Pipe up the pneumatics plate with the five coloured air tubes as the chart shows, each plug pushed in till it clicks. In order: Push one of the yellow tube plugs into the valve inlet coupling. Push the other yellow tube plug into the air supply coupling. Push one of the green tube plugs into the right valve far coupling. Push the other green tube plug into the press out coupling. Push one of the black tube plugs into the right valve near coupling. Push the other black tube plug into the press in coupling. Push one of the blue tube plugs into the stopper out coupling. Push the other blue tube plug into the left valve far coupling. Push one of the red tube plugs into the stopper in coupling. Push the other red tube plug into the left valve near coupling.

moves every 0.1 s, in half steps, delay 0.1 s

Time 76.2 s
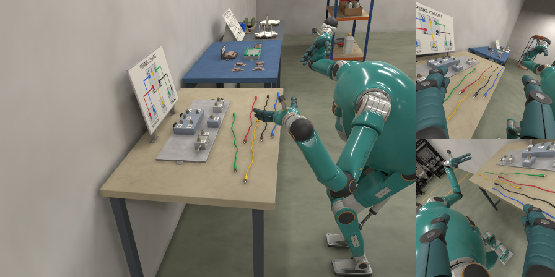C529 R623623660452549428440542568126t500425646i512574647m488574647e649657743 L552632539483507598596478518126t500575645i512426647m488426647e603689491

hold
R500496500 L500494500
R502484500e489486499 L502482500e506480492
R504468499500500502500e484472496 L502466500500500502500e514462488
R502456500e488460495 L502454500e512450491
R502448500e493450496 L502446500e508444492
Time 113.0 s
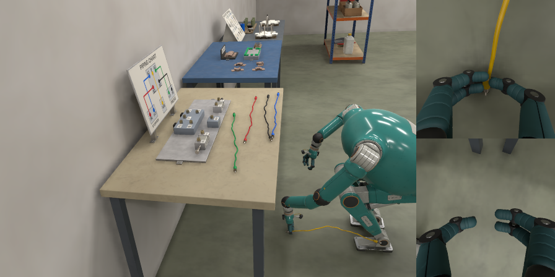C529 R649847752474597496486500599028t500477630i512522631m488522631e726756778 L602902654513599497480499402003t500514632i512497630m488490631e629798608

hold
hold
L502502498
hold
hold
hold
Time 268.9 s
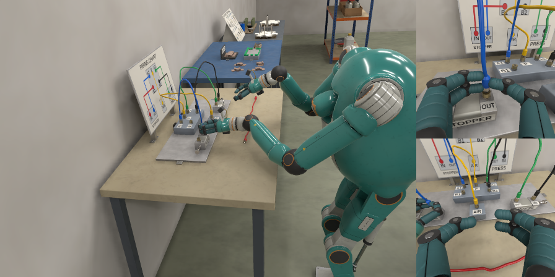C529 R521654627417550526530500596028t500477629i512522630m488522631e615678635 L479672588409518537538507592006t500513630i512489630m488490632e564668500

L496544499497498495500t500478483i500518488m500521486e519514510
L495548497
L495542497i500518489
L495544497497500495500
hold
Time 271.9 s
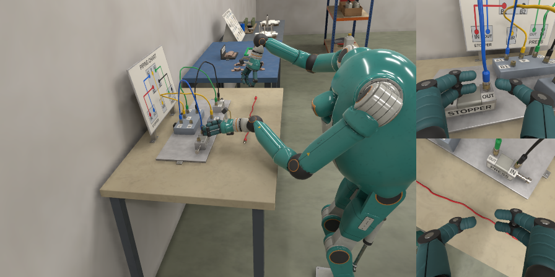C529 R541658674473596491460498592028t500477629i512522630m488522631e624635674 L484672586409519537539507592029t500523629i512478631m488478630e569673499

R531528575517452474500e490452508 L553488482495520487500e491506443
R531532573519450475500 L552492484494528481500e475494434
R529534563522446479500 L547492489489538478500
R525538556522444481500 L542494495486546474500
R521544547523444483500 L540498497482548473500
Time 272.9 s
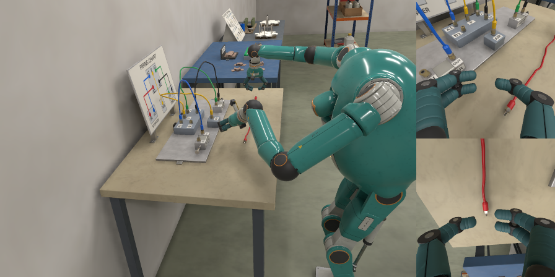C529 R554677703504598518403500523028t500477629i512522630m488522631e624625676 L510670582464564568589502545028t500523629i512478631m488478630e549653472

R501508504504492499500 L535508502455536483500
R500502502 L535506502454534486500
L533508503450532489500
L530510504447528491500
L528512506443526494500
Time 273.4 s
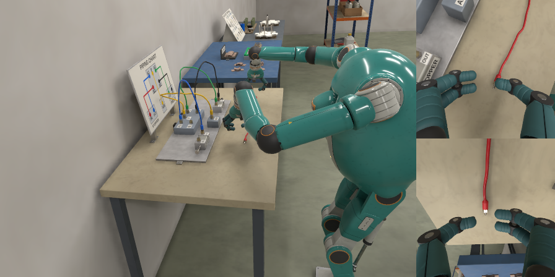C529 R555678704504598521402500518028t500477629i512522630m488522631e625625677 L520673582493591540599502512028t500523629i512478631m488478630e540635485

L524516507444526498500
L520516506445524500500
L517516504449520503500
L513514505460516503500
L509512504470510503500
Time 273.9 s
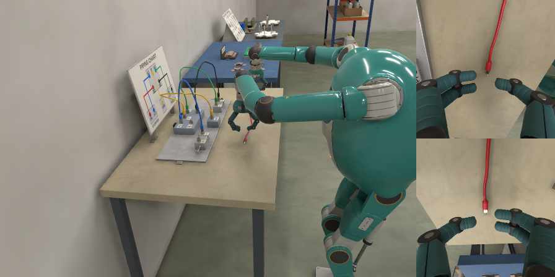C529 R555678704504598521402500518028t500477629i512522630m488522631e625625676 L526677583498600492599501488028t500523629i512478631m488478630e542622513

L504506501482506502500
L502502502492504502500
L500502500
hold
hold
hold
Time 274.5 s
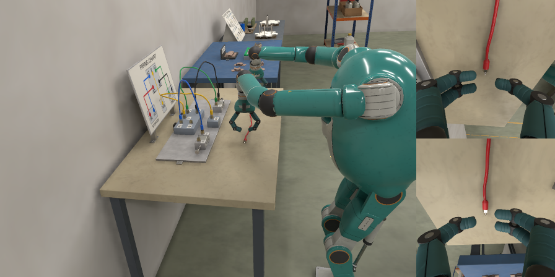C529 R555678704504598521402500518028t500477629i512522630m488522631e625625676 L527679583496598480599500484028t500523629i512478631m488478630e547620522

R500514500500502500500 L500514502500502500500
R502528502500506500500 L500528502500506500500
R503538503500506500500 L500540502500508500500
R501542504500506500500 L500544502500508500500
R500540502 L502540502
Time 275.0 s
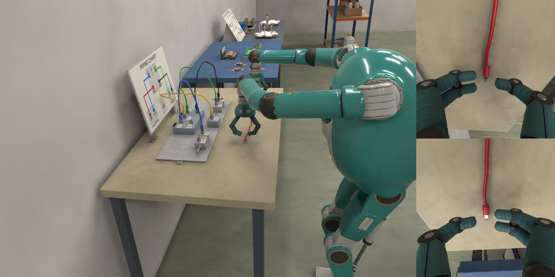C529 R555684705504598520402500522028t500477629i512522630m488522631e625627676 L527685583495598480598500479028t500523629i512478631m488478630e547623522

R500534500 L500534500500502500500
R500526498 L500526500
R500520500 L500520500
R500510500
hold
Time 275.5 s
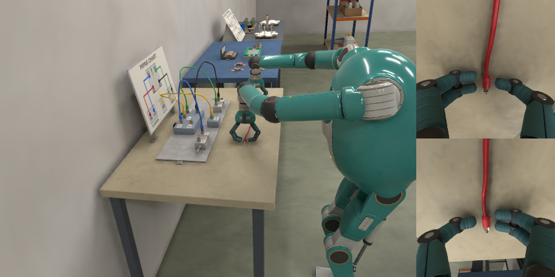C529 R555691705504598521403499523028t500477629i512521629m488522631e625631675 L527692583495598480597501478028t500523629i512479629m488478630e549627523

Ri500501502 L502508500
Li500499503
Ri500502503
Li500499504
Rt500504500i500498503m500496500 Lt500495500i500502503m500504500
Rt500505500i500497502m500495500 Li500503502
Rm500495500 Lm500505500
Rt500503501i500497502m500495500 Lt500497500i500503502m500505500
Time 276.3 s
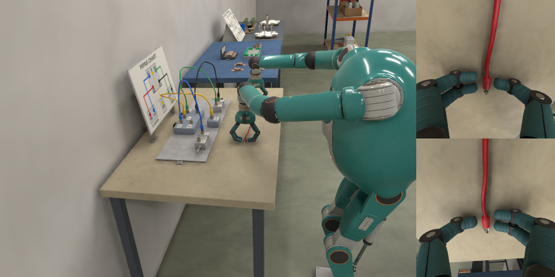C529 R555691704504598520403499523023t500479629i512520629m488520631e625631675 L527692583495598481598501478023t500520629i512480628m488480630e549627523

Rt500503500i500497502m500495500
Ri500497502m500495500 Lt500498501i500503503m500504501
R502506502t500503500i500497502m500495500 Lt500498501m500505501
Rt500503500i500497502m500495500 Lt500497500i500502502m500505500
Rt500504500i500497502m500495500 Lt500497500i500503502m500505499
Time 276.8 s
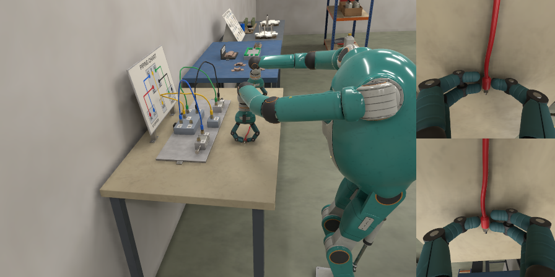C529 R555691704504598520403499523013t500484629i512515629m488513631e625631675 L527692583495598481597501478015t500517629i512484628m488486631e549627523

Rt500498500i500497502m500500499 Lt500501500m500501499
Ri500497502 Li500503502
Ri500497502 Li500503502
Ri500497502
Ri500497501 Li500502502
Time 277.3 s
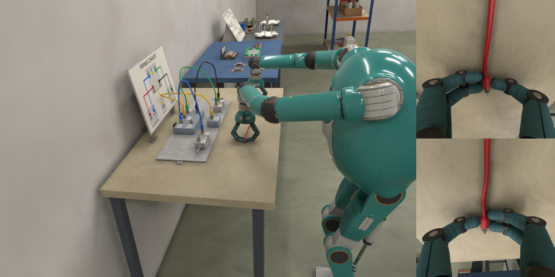C529 R555691704504598520403499523011t500483629i512511629m488512630e625631675 L527692583495598481597501478011t500516629i512487628m488488631e549627523

Ri500497501 Li500502502
Rt500502500i500501501 Li500502502
Rt500510495i500496498m500494497 Li500502502
Rt500518489i500490494m500487493 Lt500499500i500498502
Rt500522485i500484491m500483490 Lt500491496i500504499m500507497
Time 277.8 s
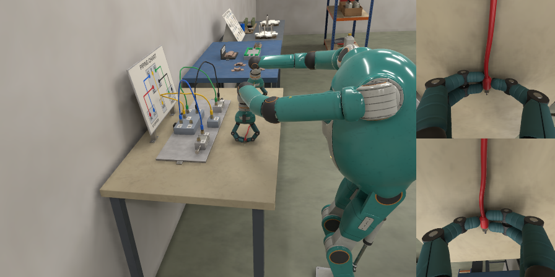C529 R555691704504598520403499523009t500484629i512509629m488511630e625631675 L527692583495598481598501478011t500517629i512490628m488488630e549627523

Rm500483490 Lt500483490i500510495m500513492
Lt500478485i500516492m500518489
Rt500520486i500483491 Lt500480486
Ri500483490m500482489
Lt500480486m500518489
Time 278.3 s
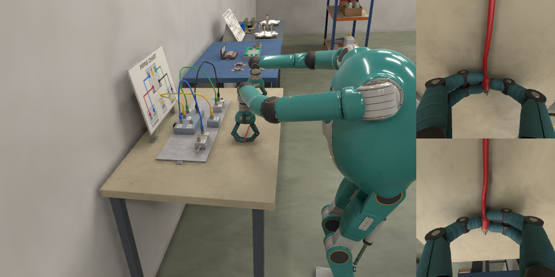C529 R555691704504598520403499523005t500487628i512509629m488511630e625631675 L527692583495598481597501478006t500513628i512490628m488490630e549627523

Li500517491
hold
hold
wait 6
R502502502 L502502500
R502496500 L502496500
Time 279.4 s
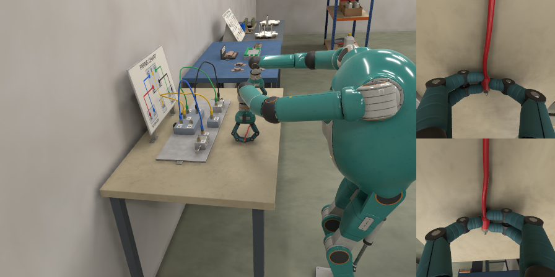C529 R555691704504598520403499523005t500488628i512509629m488511630e625631675 L527692583495598481597501478006t500512628i512490629m488490630e549627523

R499482496498504500500 L502484498500498498500e493486495
R496468491497508503500t500519486i500483490m500482489 L499470496504496499500t500481487i500516491m500518490
R493456477493516504500t500516489i500486492m500485492 L496460491510492500500t500484490i500514493m500516492
R487450462489526505500t500515491i500487493m500486493 L492454483516486498500t500485491i500512494m500515493
R481444445484538510500 L488452476522478497500i500513493m500515492
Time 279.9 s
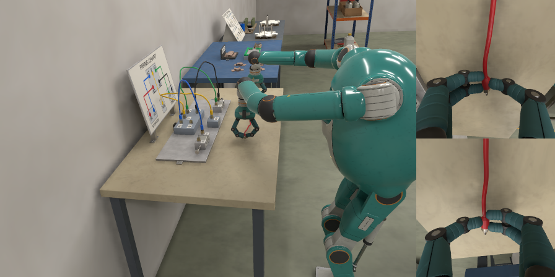C529 R554683701504599516405499532005t500487629i512508630m488511630e625629676 L527684582496599486598502482006t500513629i512490630m488490631e546624519

R476446432478548513500m500486492 L488454472528474498500t500484490
R472448422475552516500 L485454471533472499500
R469452415475554518500 L485456469533470499500
R468458411476554522500e503512497 L482460467533470501500
R465462407477552526500e508518498 L480466468533470503500
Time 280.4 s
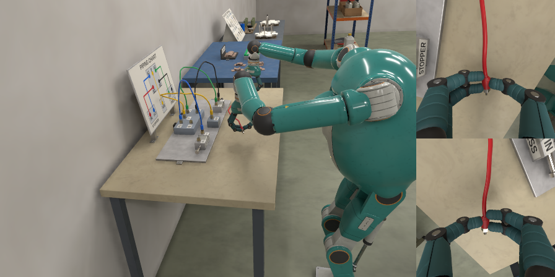C529 R546668680492600496430497572005t500487629i512509630m488510631e622629675 L523671575497599513600502509006t500513629i512490630m488490631e538625497

R460468402480550529500 L476470466534470505500e497516413
R457476399482548531500t500517488i500485491m500485491 L474478467532470507500e504518417
R455474399483546535500t500516489i500486492 L472476467533470511500
R455482401486546536500t500516490m500486492 L474482467531470511500
R454488404490544539500 L472484467532470513500
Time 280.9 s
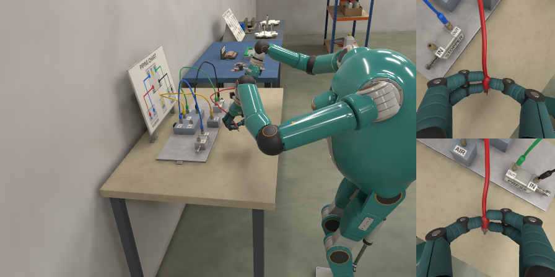C529 R534660652459591491471497596005t500487629i512508630m488510631e624637673 L515663566481589541592502538006t500513629i512490630m488490631e539630474

R451490402493540543500 L468484468530470516500
R450492405496538544500 L469490470528470516500
R450494407500536545500 L467492473529470518500
R450498407504534546500 L465494473527470521500
R450500407509532547500t500517488i500485491m500485491 L465496473526470523500
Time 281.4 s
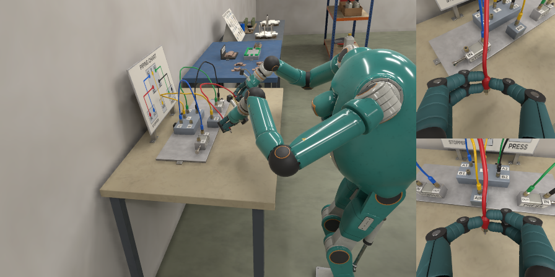C529 R520657626426567510510496599005t500487629i512508631m488510631e616653662 L506659558454571554577501564006t500513629i512490630m488490631e545639457

R453500410517530547500t500517489e443558410 L466498475524470525500
R452502414521530547500e444548408 L466498475524470525500t500483489i500514492m500516491
R447502428520526543500e450534413 L468500474523470528500t500484489i500513492m500515491
R441504448519522537500t500516490i500486492m500485492e456518424 L468502474519468531500t500482487i500515491m500517490
R433506476514516528500e461502447 L468502476517468531500t500480486i500516490m500518489
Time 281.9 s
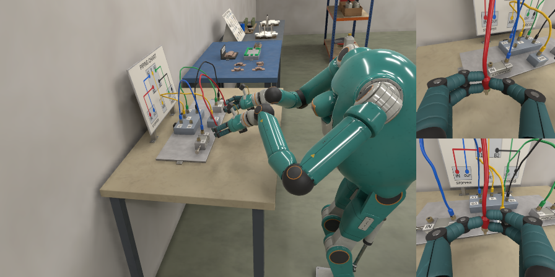C529 R506657604413529539539492592005t500487629i512508631m488510631e600668638 L496658550425544549555501584006t500513629i512490630m488490631e554652452

R423508503510510516500t500517488i500485491m500485491e472502457 L468502478517470529500t500478483i500518488m500520487
R414510528504504507500t500519486i500483489m500483489e478500468 L473502481514474526500e541560526
R409512543t500521484i500482488m500481488e473484488 L478500484511478522500e544558531
R409512551500500502500t500522483i500481487m500480487e471480488 L485502487508484517500t500480486i500516490m500518489e534542525
R411510553e471482480 L492502494504490509500e520522514
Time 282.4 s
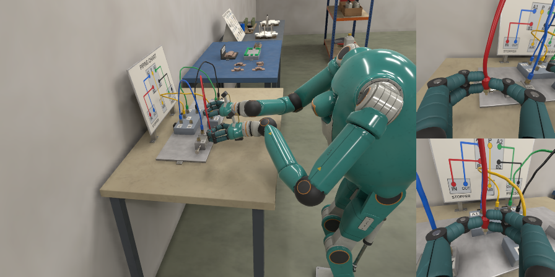C529 R482659608413516547546492588005t500487629i512508631m488510631e591667626 L488658544407519532533500594005t500513629i512490630m488490631e565668458

R424510546 L495500497t500483489i500514492m500516491
R439506538500500498500e474480483 L498500498500498502500t500484489i500513492m500515491
R459504528e482488484
R477504515e491496488
R490502508t500521485i500482489m500481488e496498493
